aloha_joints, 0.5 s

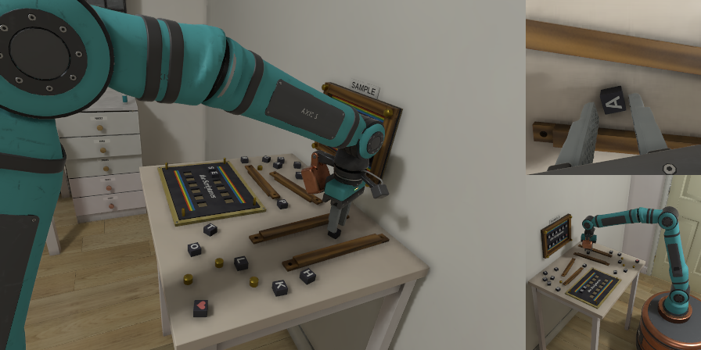R joints -23 15 96 0 68 -104, 733 281 817, 0 0 -100, -81 -59 0, 32. Camera 390 -291 1246, 22 87 -45, 97 -20 9
[-0.395, 0.262, 1.683, 0.003, 1.192, -1.812, 0.29]

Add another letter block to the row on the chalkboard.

[-0.396, 0.272, 1.701, 0.003, 1.164, -1.811, 0.29]
